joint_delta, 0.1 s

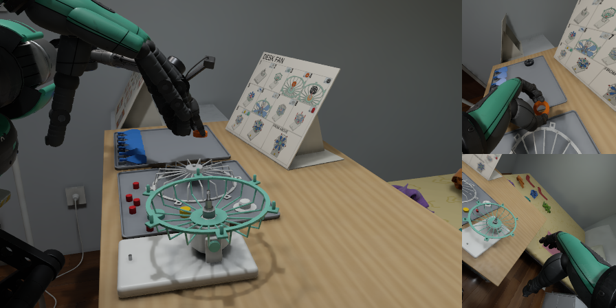R joints 106 79 -51 126 -80 89 -154, 420 -239 321, 0 0 -100, 91 42 0, 96, tips 15 -12 123, 21 106 124, 4 106 125, -13 107 122, -28 104 102. L joints 114 89 -106 129 49 -107 154, 436 454 110, 39 14 -91, 34 -94 0, 28, tips 15 -24 124, 23 -63 125, 5 -70 125, -10 -43 56, -22 -42 51. Torso joints 161. Base. Camera 540 -647 442, -2 94 -34, 100 2 -1

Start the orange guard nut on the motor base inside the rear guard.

R497503498502499496499500t500500500i500500500r500500500 L548427467545538482527485t499487497i500502500m500510497r500501500l500500500 T501 B500500500
